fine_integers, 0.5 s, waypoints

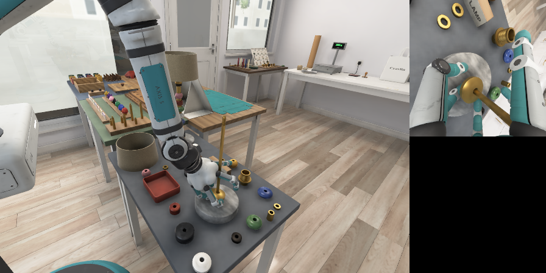R 593 -143 63, 57 -15 -81, 0 -98 18, 82, tips 0 -43 147, 99 -32 140, 35 48 146, -27 36 141, -27 -9 147. Base. Camera 257 -503 528, 52 71 -48, 81 -58 4
59288,-14320,6336,28309,769,8855,8227,0,-4291,14650,9936,-3219,14043,3526,4789,14551,-2652,3639,14059,-2733,-892,14680,0,0,0

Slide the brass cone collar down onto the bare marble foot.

57790,-13862,6531,28321,772,8835,8157,0,-4316,14606,9998,-3253,14036,3529,4772,14560,-2627,3583,14090,-2608,-798,14630,-20,-80,0
